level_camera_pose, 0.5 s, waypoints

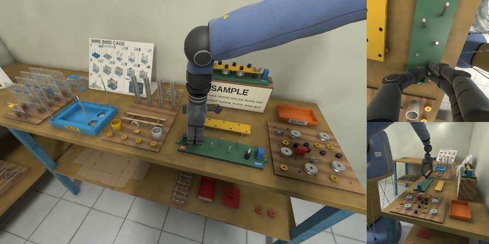R 44 485 449, -1 100 0, -10 -1 -100, 7, tips 0 -17 177, 15 12 178, -15 14 178. Camera 543, 0 67 74, 100 0 0
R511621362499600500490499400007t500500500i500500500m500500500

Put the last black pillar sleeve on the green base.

R511624362499600500490500400000t500505498i500497499m500495498
